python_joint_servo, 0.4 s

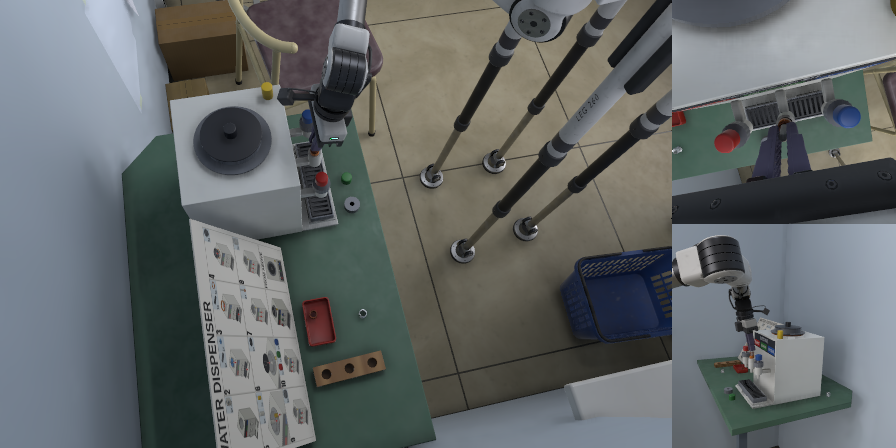R joints 50 107 -95 118 -89 75 -105, 709 62 210, 21 -3 -98, -10 -99 1, 9. Torso joints 676. Base. Camera 868 558 1121, -15 -32 -94, -95 30 5
arm.servo_j([0.872, 1.865, -1.660, 2.066, -1.558, 1.303, -1.835])
arm.gripper.move(0.009)
torso.move(0.676)
base.move(0.000, 0.000, 0.000)

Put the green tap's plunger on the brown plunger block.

arm.servo_j([0.749, 1.880, -1.532, 1.976, -1.476, 1.441, -1.798])
arm.gripper.move(0.006)
